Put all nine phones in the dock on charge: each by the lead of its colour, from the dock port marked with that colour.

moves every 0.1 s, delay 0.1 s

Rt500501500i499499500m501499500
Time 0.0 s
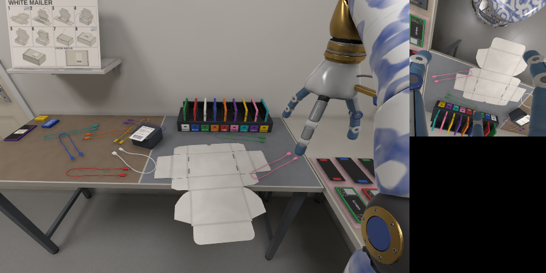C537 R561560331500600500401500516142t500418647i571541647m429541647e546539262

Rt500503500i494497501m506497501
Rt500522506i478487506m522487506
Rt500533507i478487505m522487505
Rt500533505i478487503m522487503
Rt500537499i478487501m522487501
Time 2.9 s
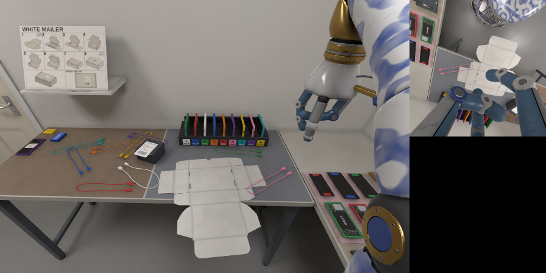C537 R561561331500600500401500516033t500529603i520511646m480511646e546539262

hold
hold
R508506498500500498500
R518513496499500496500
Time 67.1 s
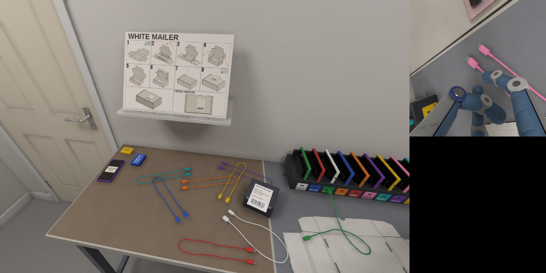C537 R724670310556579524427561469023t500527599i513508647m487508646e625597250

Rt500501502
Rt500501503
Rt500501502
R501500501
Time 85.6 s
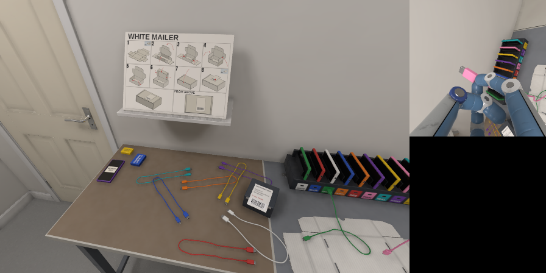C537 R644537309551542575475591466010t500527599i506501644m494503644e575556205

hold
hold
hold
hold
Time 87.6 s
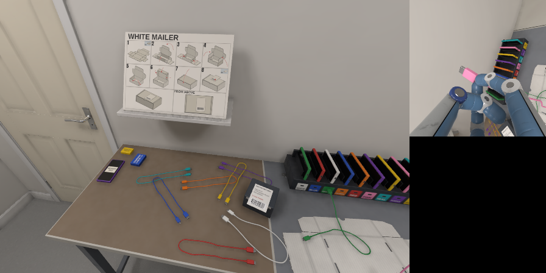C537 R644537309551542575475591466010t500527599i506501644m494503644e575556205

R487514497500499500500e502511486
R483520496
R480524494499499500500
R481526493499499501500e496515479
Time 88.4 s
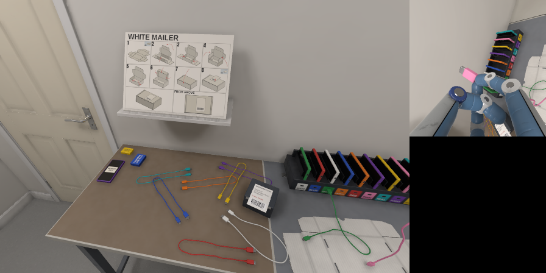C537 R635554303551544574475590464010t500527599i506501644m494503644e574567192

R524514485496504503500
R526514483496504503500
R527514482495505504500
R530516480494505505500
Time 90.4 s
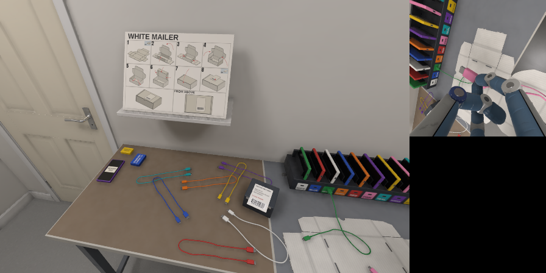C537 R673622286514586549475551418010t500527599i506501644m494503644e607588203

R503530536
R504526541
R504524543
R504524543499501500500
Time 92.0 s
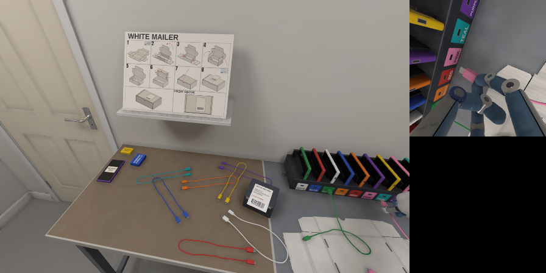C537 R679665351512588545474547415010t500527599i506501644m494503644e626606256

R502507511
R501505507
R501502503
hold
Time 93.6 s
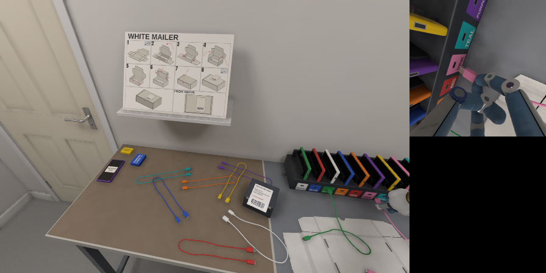C537 R680668355512588545474547416010t500527599i506501644m494503644e626608260

hold
hold
R500500505499499500500
R501501510
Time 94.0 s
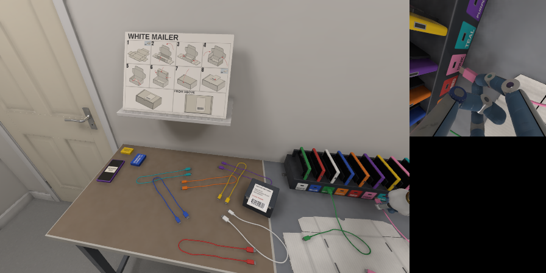C537 R680668355512588545474547416010t500527599i506501644m494503644e626608261

R501501512498498499500
R501502510
R499503508
R497505505
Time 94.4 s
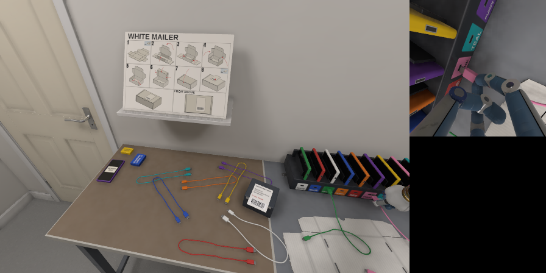C537 R680669360512589544477545414010t500527599i506501644m494503644e625609267

R497505503
R497505502
R499502502
hold
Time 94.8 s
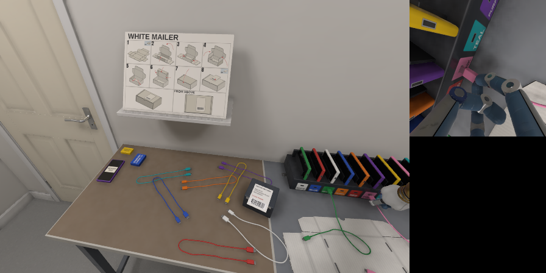C537 R679671361512589544476545414011t500527599i506502644m494503644e625610267

R501498504
R501497507
R501498506
Rt500501502
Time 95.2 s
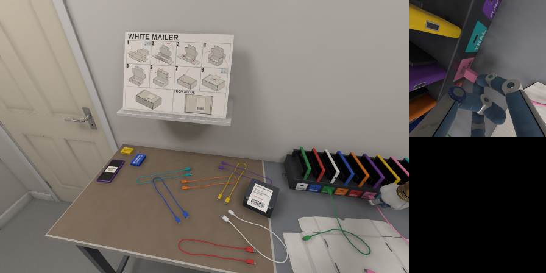C537 R680670363512589543476545414012t500527599i506504645m494506644e625610270

Ri491496495m509494494
Rt500500499
R500500503501499500500
R500500503507498498500
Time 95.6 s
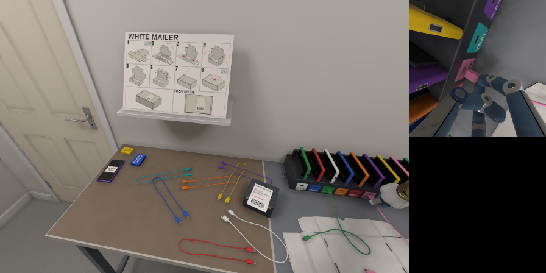C537 R680670363512589544477545414013t500527599i506505645m495506644e625610270

R500500502513497497500
R500500501517497496500
R500501501517497496500e506520464
R500501501517496497500
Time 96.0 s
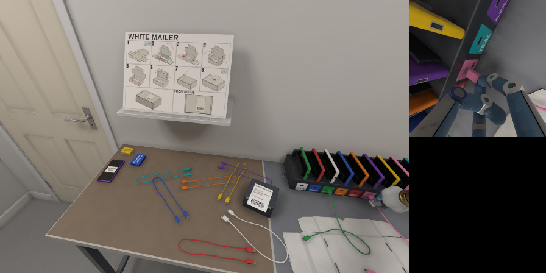C537 R680671363514580559482560422014t500527599i507505645m495507644e628615256

R500500502518496497500
R499501502518496496500
R499500502517497496500
R500500505511498498500
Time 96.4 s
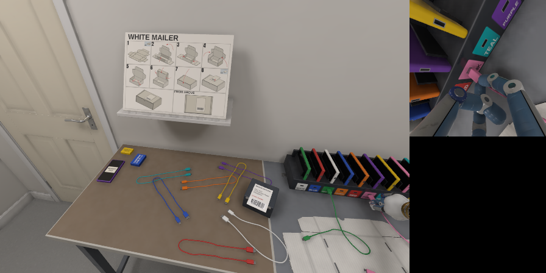C537 R680671362514563577489578438014t500527599i507506646m495507644e628627245

R500500507505499499500
hold
Rm506494496
hold
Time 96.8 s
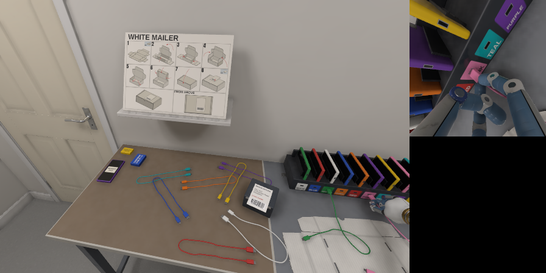C537 R681671363514558580491582443014t500527599i508505646m495507644e628629244

Rt500500501
hold
R496501507t500501502i489496494
R495501508
R496501512
R497500515
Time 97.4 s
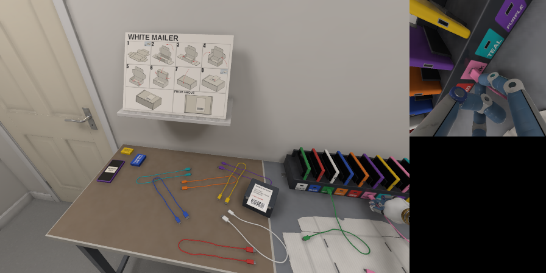C537 R680671363514558580490582443015t500528601i508505646m496508644e628629244

R498500518t500499498
R499500518
R499500520m504494498
R500500520i492495496
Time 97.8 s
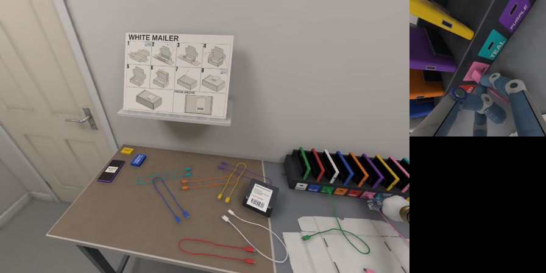C537 R680670365514558580490581443020t500527599i509509646m493512644e628628247

R501501519t500500501i492494496
R500502517
R499504513
R498505508
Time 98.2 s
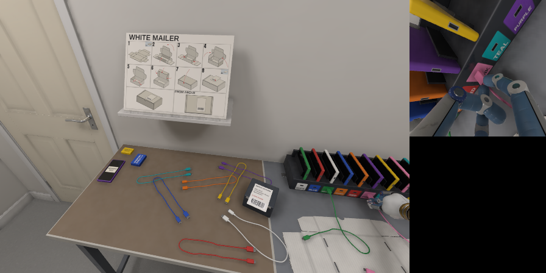C537 R680669366514559580490581442024t500527600i510513647m494516644e629627248

R498505503
R497504501t500501502
R498503501t500500499
Rm503496499
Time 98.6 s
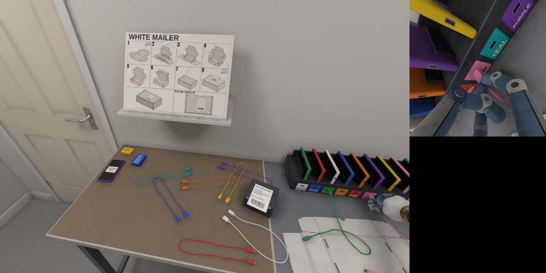C537 R679670364514558580491582443018t500528601i511508647m495509644e628628244

Ri490498495
Ri490498496
Rt500500501i502501500m494503500
Ri504502500
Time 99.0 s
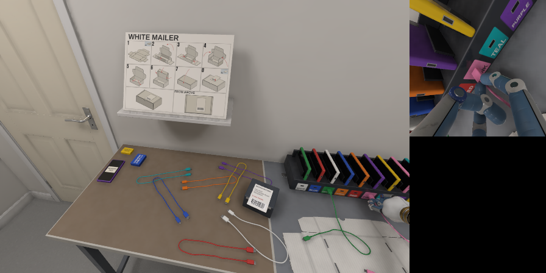C537 R679670364514557581491582443018t500527600i511508647m493508644e628628244

Rt500501502i506502501
Rt500501502i506501501m494504500
Ri504500501m498502500
Rt500499498i500498500m499501500
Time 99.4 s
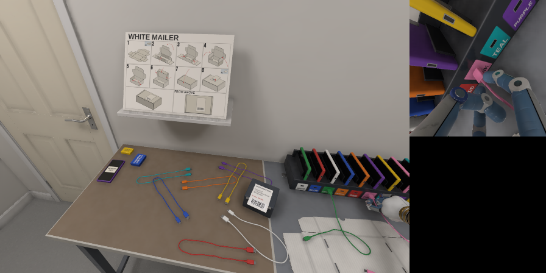C537 R679670364514557581491582444026t500528600i516509647m488512644e628629244

Ri497498500
Ri496499499m500498501
Ri495499499
Ri493499498
Ri492498497
Rt500501501
Rt500501502
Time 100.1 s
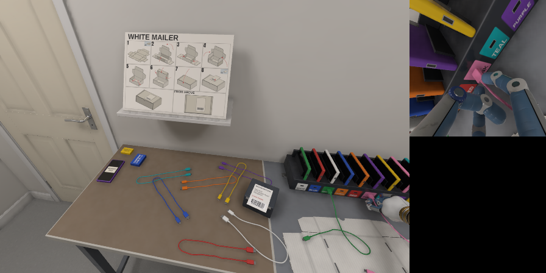C537 R679670364514557581491582444022t500528600i511508646m488510645e628629244

R499499501t500501502i496497498
R499496500t500501502i498497498
R498491498i499496499
R497485493t500500501i501496499
R497479488t500499498i503499500m500499500
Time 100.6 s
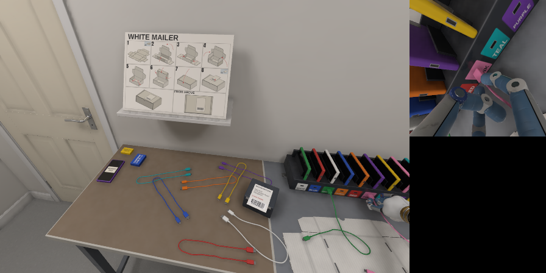C537 R679668363514557581491582444022t500529602i510506645m488510645e628627242

R497471482i503502501m500498501
R497464479m499498501
R497457479i501502501
R496452480t500500501
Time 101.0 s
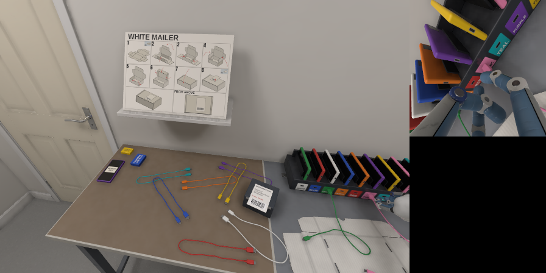C537 R678654355514557581491582444023t500528600i513507646m487509646e627618234

R491456484500497500500
R486466488499493499500t500501502m500499501
R478481495499488498500
R471494502499484497500
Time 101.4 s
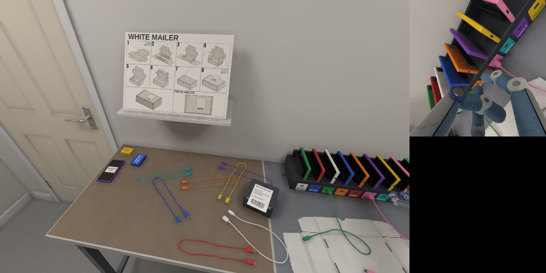C537 R673638349510558581496582442023t500528602i513507646m486508646e626612229

R468501505498482496500
R466502506498481495500
R466502506498482496500
R466502506498481496500
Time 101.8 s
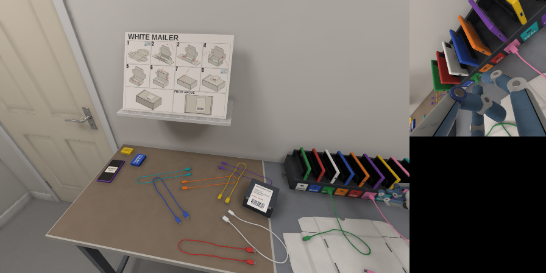C537 R659638351492560580516580442023t500529602i513507646m487508647e626615230

R466502506498481496500
R466502506498481496500
R466502506498481496500
R466502506498482496500
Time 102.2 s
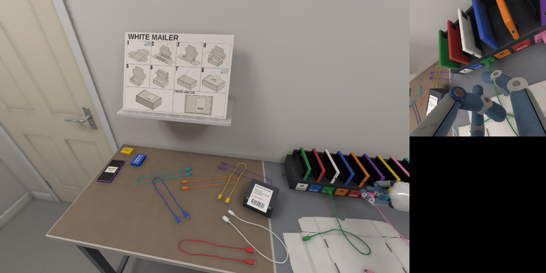C537 R643639353475563574537577447023t500529602i513507646m487508647e627617235

R465502506498482496500
R465502506498481496500
R466502506498481496500
R466501506499481496500
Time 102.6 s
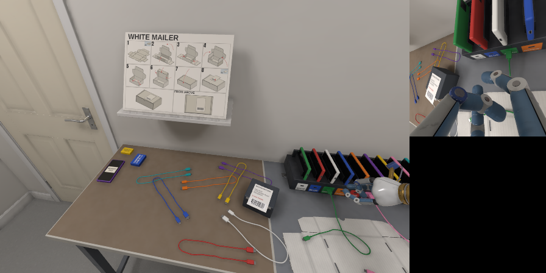C537 R628640355460567563555572458023t500529602i513507646m487508647e628616241

R466501506499482495500
R465502506498482495500
R465502506498481496500
R466502507498481496500
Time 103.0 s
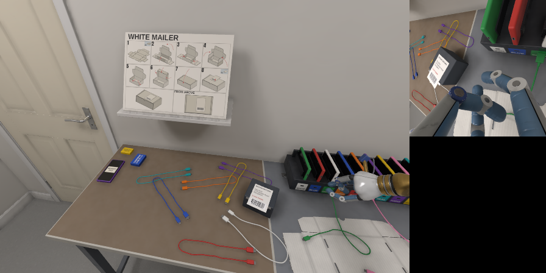C537 R613641357450571549569567473023t500529602i513507646m487508647e628615250

R466501507498482496500
R465501506498482496500
R465502506498482495500
R465502506498482495500
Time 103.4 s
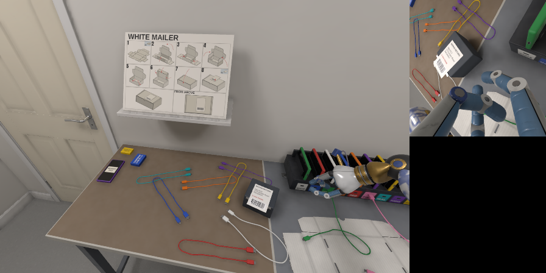C537 R598642359444576532578562492023t500529602i513507646m487508647e627613261

R465501506498481496500
R465501506498481496500
R465502507498482496500
R464502507498482495500
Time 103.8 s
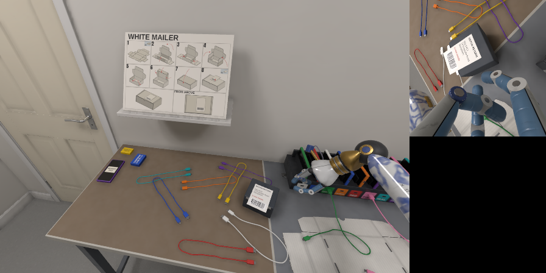C537 R581643361443581512582556515023t500529602i513507646m487508647e623610275

R464502506498482495500
R465502506498482496500e484498535
R464501506498482496500
R464501506498482496500
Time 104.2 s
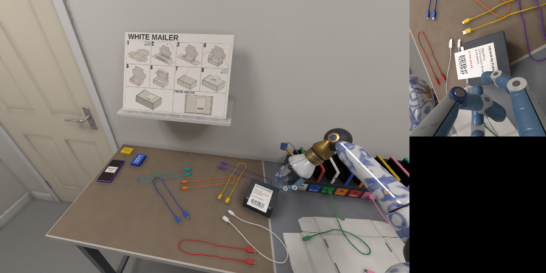C537 R568644363447584496579551533023t500529602i513507646m487508647e616608290

R464501506499482495500
R464502506499481495500
R464502506498481496500
R464502506498482496500
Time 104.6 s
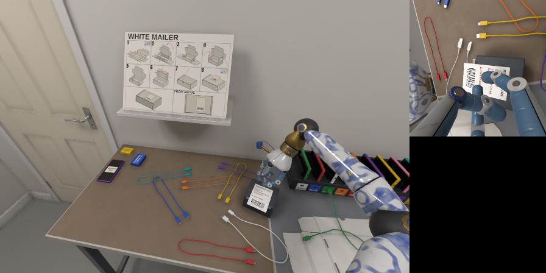C537 R553644365456588481571547553023t500529602i513507646m487508647e605606304

R464502506498482495500
R464502505499482495500
R466504506499483496500e464490525
R472508507499486497500e466492522
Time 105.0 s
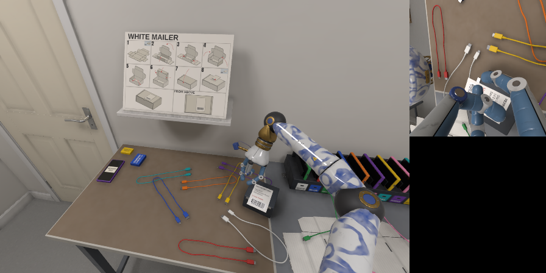C537 R538645367469590468557544569023t500529602i513507646m487508647e590603316

R482516509499491498500e474496515
R492525511500495499500e484503510
R500530513
R502532513
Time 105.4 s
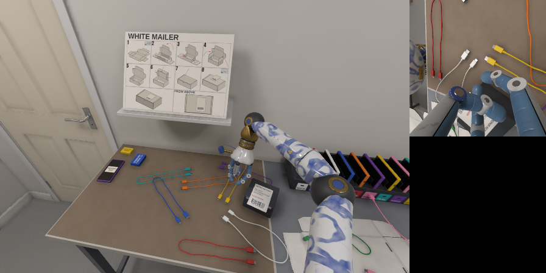C537 R531656372476590463549544575023t500529602i513507646m487508647e582604322

R502533513
R502532512
R502524510
R502516507
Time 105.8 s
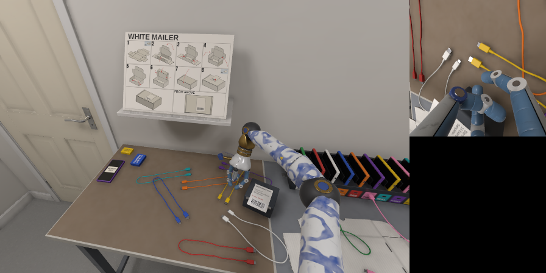C537 R532668377475590463549545575023t500529602i513507646m487508647e578612325

R501509503
hold
R500499500
hold
